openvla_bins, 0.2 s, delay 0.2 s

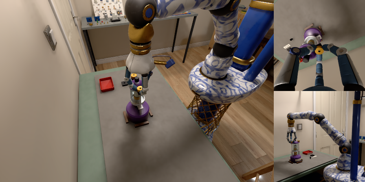R 13 -11 483, 2 72 70, -67 52 -52, 19, tips 0 -17 146, 15 9 146, -15 9 146. Base. Camera 567, -2 -71 -70

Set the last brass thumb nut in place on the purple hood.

128 128 128 128 128 128 52 128 125 129 130 129 129 126 129 129 128 128 128
